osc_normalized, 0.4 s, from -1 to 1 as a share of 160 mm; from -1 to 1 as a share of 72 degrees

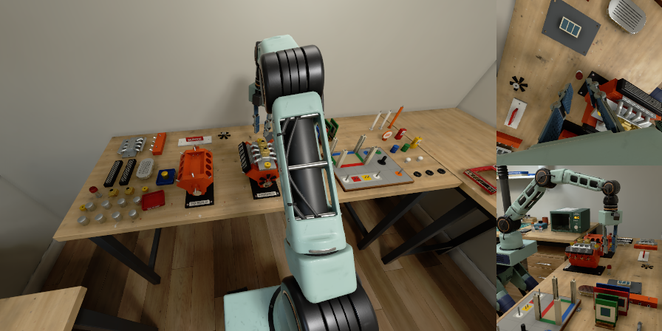R 642 -30 941, 0 0 -100, -69 -72 0, 33. Base. Camera 0 123 1391, 70 -11 -71, -15 -99 0

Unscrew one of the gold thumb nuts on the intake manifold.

[-0.034, 0.008, 0.216, -0.004, 0.003, -0.583, 0.56, 0.000, 0.000, 0.000]
